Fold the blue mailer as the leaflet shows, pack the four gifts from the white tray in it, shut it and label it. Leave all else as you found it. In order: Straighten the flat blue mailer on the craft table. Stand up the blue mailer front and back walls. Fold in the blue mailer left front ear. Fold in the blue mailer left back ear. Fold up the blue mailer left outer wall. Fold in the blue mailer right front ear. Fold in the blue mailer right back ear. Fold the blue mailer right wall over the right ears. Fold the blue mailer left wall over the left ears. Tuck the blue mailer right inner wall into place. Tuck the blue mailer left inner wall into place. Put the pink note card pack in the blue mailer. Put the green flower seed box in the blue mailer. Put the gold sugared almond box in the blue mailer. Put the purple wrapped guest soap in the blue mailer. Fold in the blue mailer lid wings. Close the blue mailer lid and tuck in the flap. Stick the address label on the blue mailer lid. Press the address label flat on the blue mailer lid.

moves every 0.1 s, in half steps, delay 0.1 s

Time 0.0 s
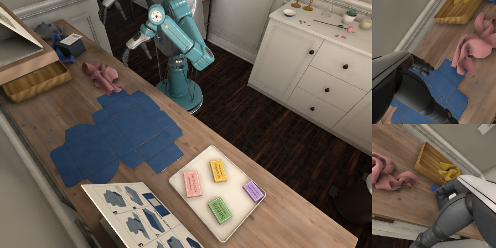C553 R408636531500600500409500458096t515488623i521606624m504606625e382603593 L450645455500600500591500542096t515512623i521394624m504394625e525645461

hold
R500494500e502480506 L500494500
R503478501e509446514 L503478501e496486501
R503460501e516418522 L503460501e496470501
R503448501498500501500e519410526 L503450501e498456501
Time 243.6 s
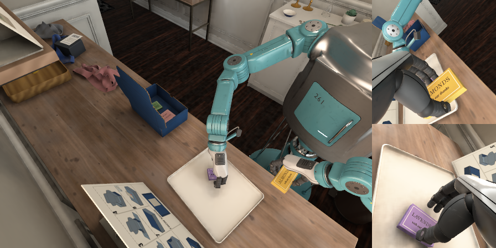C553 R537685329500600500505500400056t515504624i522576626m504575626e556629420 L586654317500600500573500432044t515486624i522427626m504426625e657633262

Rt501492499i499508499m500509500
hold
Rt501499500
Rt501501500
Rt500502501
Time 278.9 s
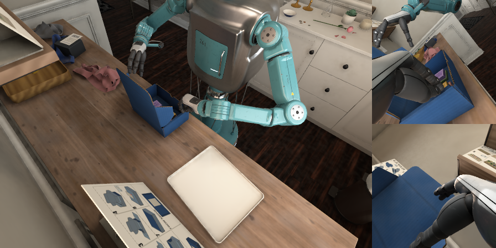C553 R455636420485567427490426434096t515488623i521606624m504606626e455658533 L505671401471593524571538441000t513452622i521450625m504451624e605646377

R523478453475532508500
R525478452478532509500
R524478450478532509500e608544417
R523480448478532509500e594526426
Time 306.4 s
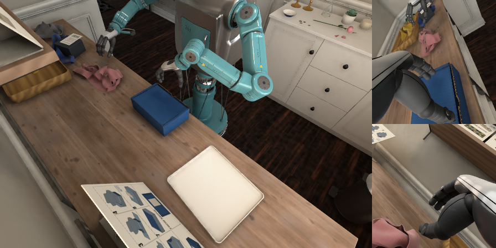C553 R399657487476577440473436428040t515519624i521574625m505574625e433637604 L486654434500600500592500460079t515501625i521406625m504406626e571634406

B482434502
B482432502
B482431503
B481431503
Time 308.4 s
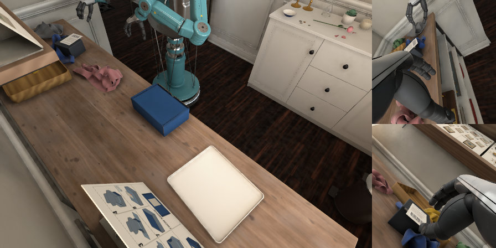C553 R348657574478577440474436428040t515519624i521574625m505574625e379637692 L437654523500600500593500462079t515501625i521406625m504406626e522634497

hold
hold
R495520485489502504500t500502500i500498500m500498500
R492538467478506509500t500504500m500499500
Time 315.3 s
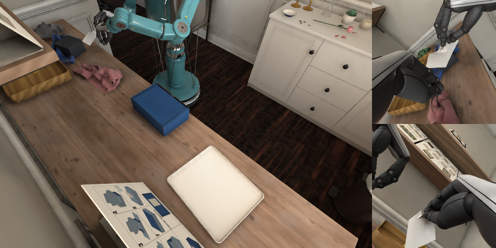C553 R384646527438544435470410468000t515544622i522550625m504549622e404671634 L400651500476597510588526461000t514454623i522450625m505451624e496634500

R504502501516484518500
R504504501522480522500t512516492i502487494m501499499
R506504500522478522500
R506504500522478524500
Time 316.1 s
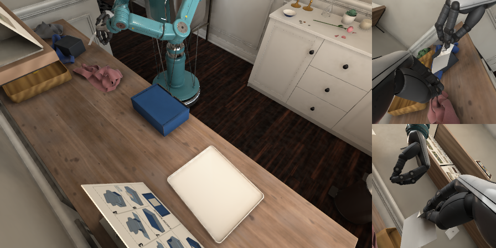C553 R387647527443545432508420440000t518545622i526549624m504549622e385661642 L400651500476597510588526461000t514453623i522450625m505451624e496634500

R506504500522478522500
R506504500524478524500
R504502501524478524500t510514493i498484492m500499500
R504502501522478522500
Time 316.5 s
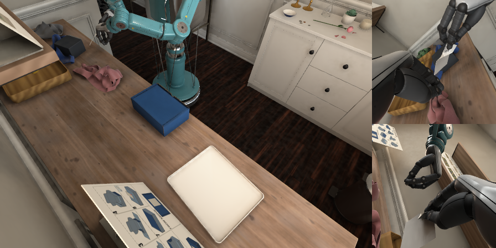C553 R388648527446547430531434431000t515545622i521551625m504548621e373651643 L400651500476597510588526461000t514453623i522450625m505451624e496634500

R504504499522478522500
R504504499524478522500
R504502501524478522500
R504502501516484516500
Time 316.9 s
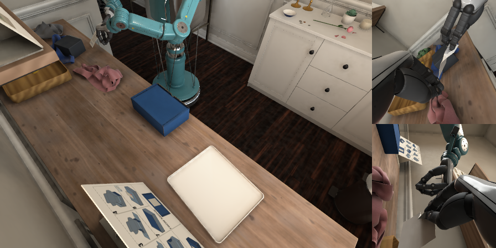C553 R389649527449550430552453429000t515544622i521551625m504548622e365639641 L400651500476597510588526461000t514453623i522450625m505451624e496634500

hold
hold
hold
Rt510514494m500501500
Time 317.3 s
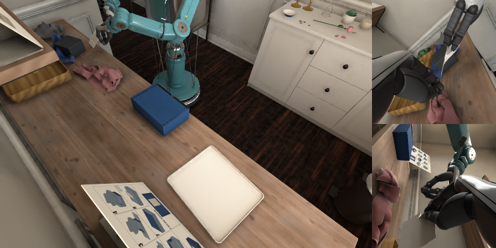C553 R390649527450551430558459430000t515544622i521551625m504548622e364636641 L400651500476597510588526461000t514453623i522450625m505451624e496634500

hold
R501498497
hold
hold
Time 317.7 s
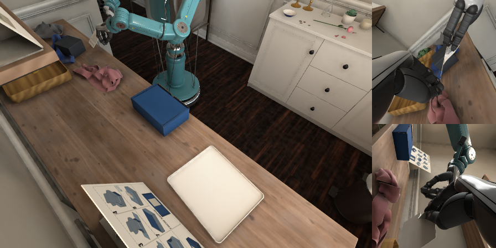C553 R390649527450551430558459429000t515545622i521551625m504548622e364636641 L400651500476597510588526461000t514453623i522450625m505451624e496634500

hold
B500502500
B500506500
B501513500
B502521499
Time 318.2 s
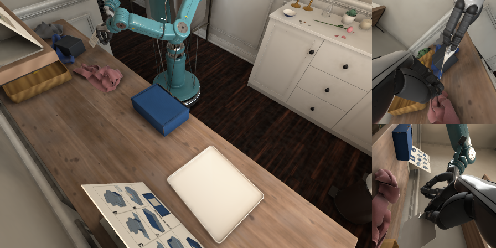C553 R391649526450551430558459430000t515545622i521551625m504548622e365636639 L401651499476597510588526461000t514453623i522450625m505451624e498634498

Ri498483491m500500501 B502528499
B502535499
B503542499
B503548498
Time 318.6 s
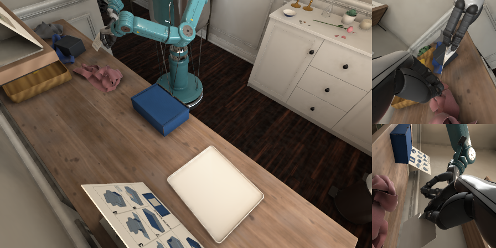C553 R399649516450551430558459429000t515545622i522551625m504548622e375636628 L409651489477597510588526461000t514453623i522450625m505451624e508634487

Ri497482491 B503553498
B504558498
Ri497481490m500501500 B504562498
B504566498
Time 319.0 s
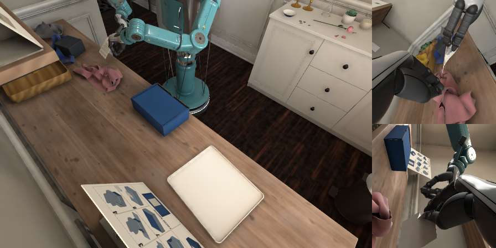C553 R415649499450551430557459429000t516544622i523550625m504548622e392636610 L425651472477597510588526460000t514453623i522450625m505451624e524634468

B504568497
Ri497482491 B505570497
B505571498
B505571498
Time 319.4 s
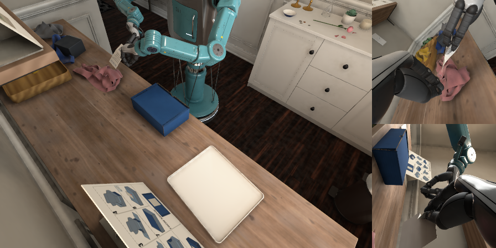C553 R434649477449551430557459429000t516544622i522550625m504549622e413636588 L444651450477597511588526460000t514453623i522450625m505451624e543634445

Ri497481490 B504570498
B504568497
B504566497
Ri498482491 B504563498
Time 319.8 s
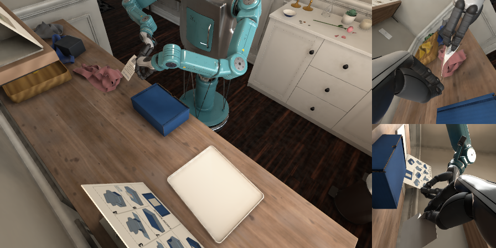C553 R454649455448551431556459428000t515544622i521551625m504549622e433636567 L463651428477597511587526459000t514453623i522450625m505451624e562634422

B504559498
B504555498
B503549498
B503543499
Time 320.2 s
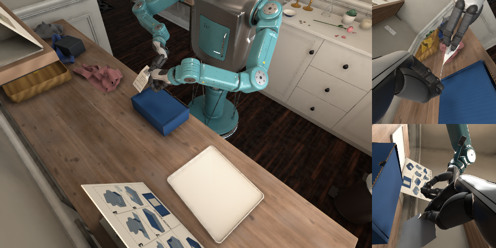C553 R470649436448551431556459428000t515544622i521551625m504549622e449636549 L479651409477597511587526458000t514453623i522450625m505451624e577634404

B502537499
B502530499
B502523499
B501515500
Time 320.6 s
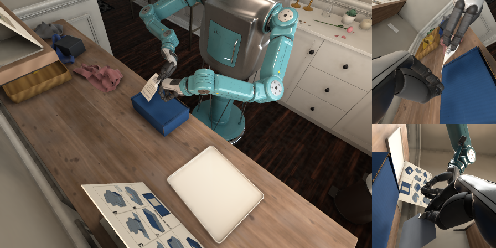C553 R480649424448551431555459428000t515544622i521551625m504549622e458636539 L489651397477597511587526458000t514453623i522450625m505451624e586634393

B500507500
hold
hold
Ri498481490m500501501
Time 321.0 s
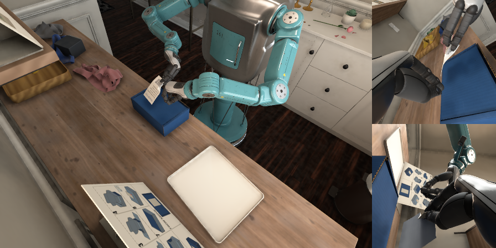C553 R481649423448551431555459428000t515544622i521551625m504549622e459636537 L490651396477597511587526458000t514453623i522450625m505451624e587634392

hold
hold
Rt510513494i497480489
hold
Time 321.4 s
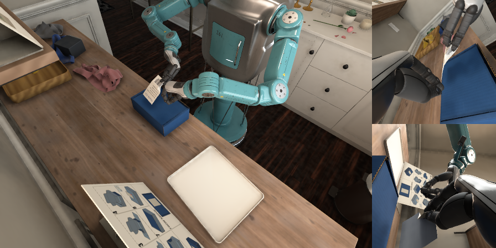C553 R481649423448551431555459428000t515544622i522550625m504549623e459636537 L490651395477597511587526458000t514453623i522450625m505451624e587634392

hold
R494528495492490501500i497481490 L476512510
R491554492484482503500 L452526521
R494560500483486507500 L440532528
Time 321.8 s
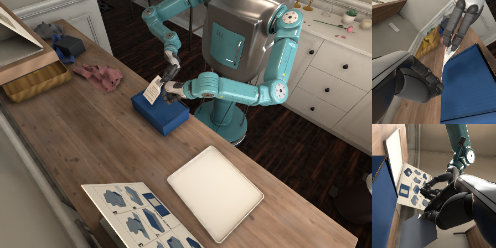C553 R481652422451548427559457432000t515544622i522550625m504550623e462641540 L487653397477597511587526458000t514453623i522450625m505451624e583634394

R504548505483494512500 L441532527
R513538506479498519500 L443530525
R511536509478500524500 L447530523
R505526509486502515500 L465518515
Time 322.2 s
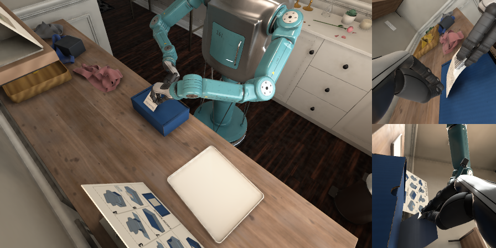C553 R482661422450532419567454441000t515544622i522550625m504550623e475657546 L475659402477597511587526458000t514453623i522450625m505451624e572634399

L487506506
hold
hold
hold
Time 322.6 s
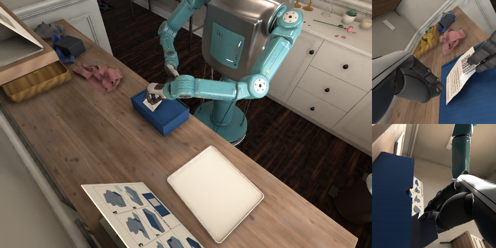C553 R482663423448526419568455442000t515544622i522550625m504550623e479660547 L472661404477597511587526458000t514453623i522450625m505451624e571634400

R500500500
L499502503
L487512512
L476522522
L471526528
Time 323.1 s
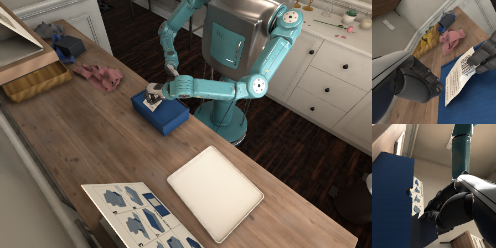C553 R482664423448526419568455442000t515544622i522550625m504550623e479660547 L469663406477597511587526458000t514453623i522450625m505451624e569635402

L473526527
L483528518
L494528506
L498528501
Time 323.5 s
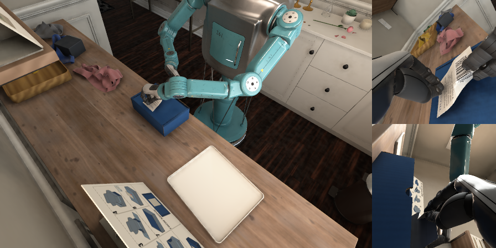C553 R482664423448526419568455442000t515544622i522550625m504550623e479660547 L466669410477597511587526458000t514453623i522450625m505451624e566637406

L500526500
L502520499
Rt507510496i497486493m500499500 L502518499
R503496497t502504499i499495498
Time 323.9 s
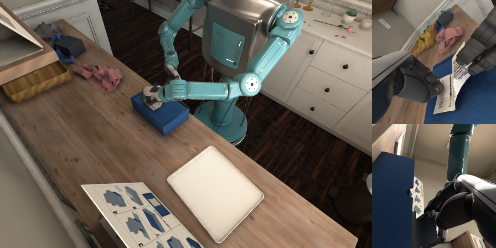C553 R482664423448527419568455442000t516543622i523549624m504550623e479660547 L465671410476596511587527458000t514453622i522450625m505450624e566637406

R506494494t499500500i499501500m500501500
R508494493t499499499i497503500m500502500
R508496493t500499499i499503500m500503500
Rt500500499i500503500m500503500
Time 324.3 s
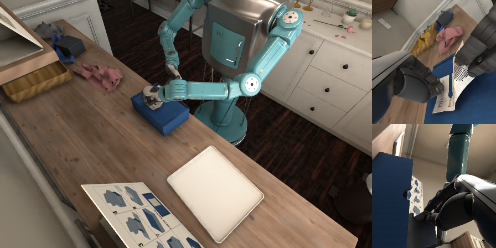C553 R483662422448526419568455442000t516539623i522551624m504552623e478660546 L466671410476596511587527458000t514453622i522450625m505450624e566637406

R501500497t499496500i500508501m500508501
R499500498501500502500t499490501i500511501m500510501
Rt499488501i499509500m500509501
Rt500488501i499506500
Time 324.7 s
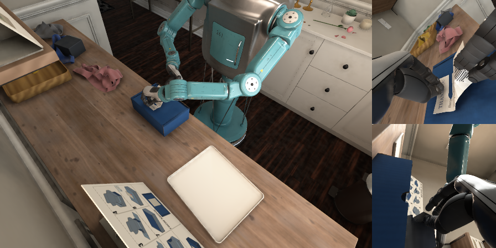C553 R484662422448526419568455442015t515532624i522562625m504561624e478659545 L466671410476596511587527458000t514452622i522450625m505450624e566637406

Rt500491501m500503501
Rt499491501
R499504504t499493501
R507510508t500502500i500501500m500501500
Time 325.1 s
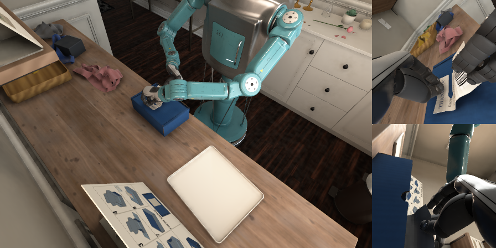C553 R484662422448526419568456442027t515522624i521564625m504564625e478660546 L465671410476596511587527458000t514452622i522450625m505450624e566637406

R512512511
R514512510t500508499i500498500m500499500
R514508512t501510498i499495499m500498499
R517504514
